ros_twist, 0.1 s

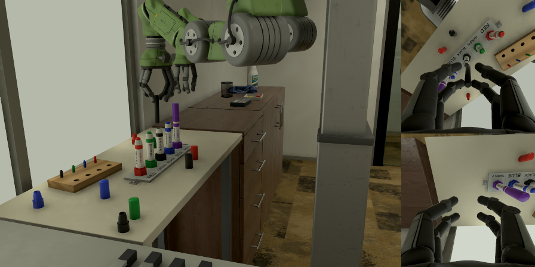R 442 -372 205, 0 0 -100, 0 100 0, 35, tips 18 -26 147, 18 26 146, -18 26 146, -18 -26 146. L 423 -85 219, 0 1 -100, 70 71 1, 23, tips 19 20 147, 18 -20 147, -18 -13 144, -18 13 144. Base. Camera -81 947 398, 32 -91 -25, -94 -33 -2

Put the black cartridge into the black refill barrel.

right_twist: {linear: {x: 0.000, y: 0.000, z: 0.000}, angular: {x: 0.00, y: 0.00, z: 0.00}}
right_gripper: {position: 0.036}
right_thumb: {thumb_x: 0.000, thumb_y: 0.000, thumb_z: 0.000}
right_index: {index_x: 0.000, index_y: 0.000, index_z: 0.000}
right_middle: {middle_x: 0.000, middle_y: 0.000, middle_z: 0.000}
right_ring: {ring_x: 0.000, ring_y: 0.000, ring_z: 0.000}
left_twist: {linear: {x: -0.002, y: -0.003, z: -0.016}, angular: {x: 0.00, y: 0.00, z: 0.00}}
left_gripper: {position: 0.023}
left_thumb: {thumb_x: 0.000, thumb_y: 0.000, thumb_z: 0.000}
left_index: {index_x: 0.000, index_y: 0.000, index_z: 0.000}
left_middle: {middle_x: 0.000, middle_y: 0.000, middle_z: 0.000}
left_ring: {ring_x: 0.000, ring_y: 0.000, ring_z: 0.000}
cmd_vel: {linear: {x: 0.000, y: 0.000}, angular: {z: 0.00}}
